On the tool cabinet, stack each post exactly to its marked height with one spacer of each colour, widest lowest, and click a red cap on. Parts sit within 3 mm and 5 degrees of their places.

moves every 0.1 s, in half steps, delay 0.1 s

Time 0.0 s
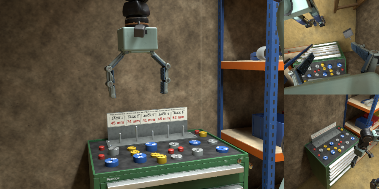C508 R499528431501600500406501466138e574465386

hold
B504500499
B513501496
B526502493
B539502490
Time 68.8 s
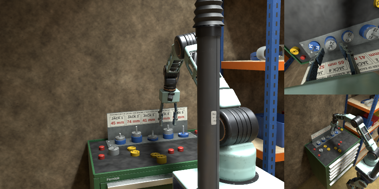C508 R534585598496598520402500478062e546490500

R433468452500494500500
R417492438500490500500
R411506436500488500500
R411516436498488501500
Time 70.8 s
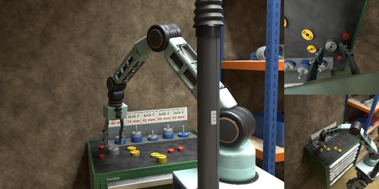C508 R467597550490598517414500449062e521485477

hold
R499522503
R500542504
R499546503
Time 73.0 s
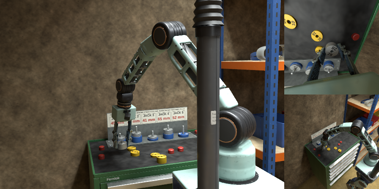C508 R484597554490598518412499453049e530481478

R599478533499508498500
R600478537500510500500
R596478544500510500500
R595478546502510499500
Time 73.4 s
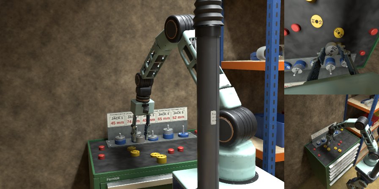C508 R503593560491598518409499458049e539477479

R590478554502510499500
R588478555500510500500
R587478560500510500500
R583480562502510499500
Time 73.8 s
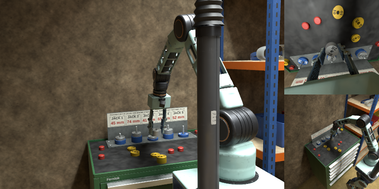C508 R523589571492598518406499465049e546478484

R581480566502508499500
R581480570502508499500
R577480572502508499500
R575480576502508499500
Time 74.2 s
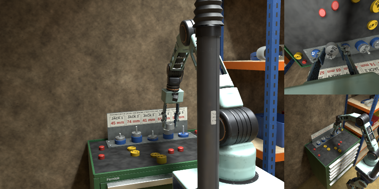C508 R541585586494598519404500471049e551483493

R567486573
R563492571502504499500
R545504551
R524512528503502501500
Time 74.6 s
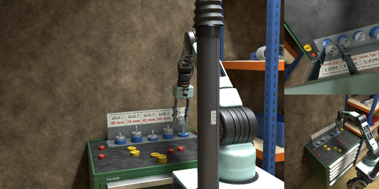C508 R556583601495598518403500475049e556491503

R508508511
R501500502
hold
hold
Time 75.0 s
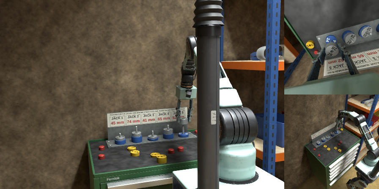C508 R558585603495598520403500475049e557492505

hold
hold
R500508500
R499518503
R499526503
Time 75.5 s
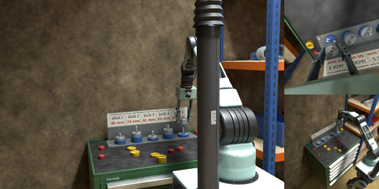C508 R557588603495598519403500475049e557493505

R500528500
R501538497
R500552500
R500546500e491518514
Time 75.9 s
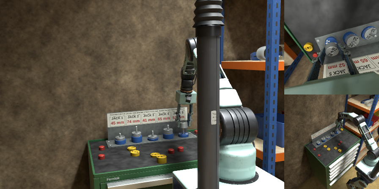C508 R557596603495598520403500475049e557496507

R500530500500500500512e491512509
R500510500
hold
hold
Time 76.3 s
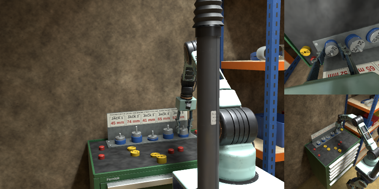C508 R557600604495598520403500475061e556497508

hold
hold
R500476500
R499450498
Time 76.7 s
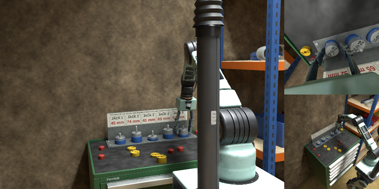C508 R557599604495598519403500475062e556497508

R495428496
R486426491
R460446476497496499500
R433470459497494499500
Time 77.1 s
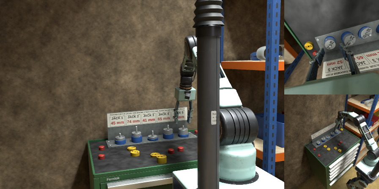C508 R554584601495598519403500474061e554491503

R414494446500492500500
R410508442500490500492
R408518443500490500500
R410522446500490500500
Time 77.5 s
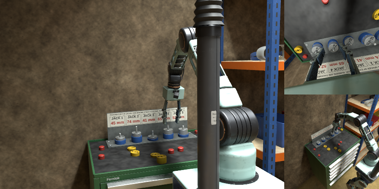C508 R532586588494598519406500467054e548485494

R408524443498488501500
R411524444498488501500
R411524444500488500500
R411524444500490500500
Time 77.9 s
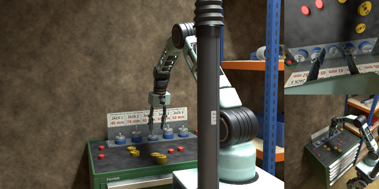C508 R515590578492598519408500460053e541482488

R408524443498490501500
R412526445498490501500
R417528447500492500500
R423528450500492500500
